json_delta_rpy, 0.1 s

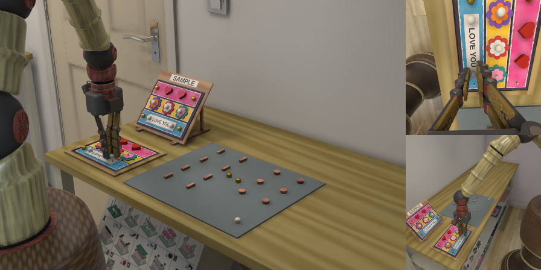R 310 552 37, 0 1 -100, 89 45 0, 13. Base. Camera 83 -966 716, 29 87 -39, 95 -32 -3

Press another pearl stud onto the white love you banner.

{"arm": {"position": {"x": 0.2, "y": -0.4, "z": -2.4}, "grip": 0.00}}
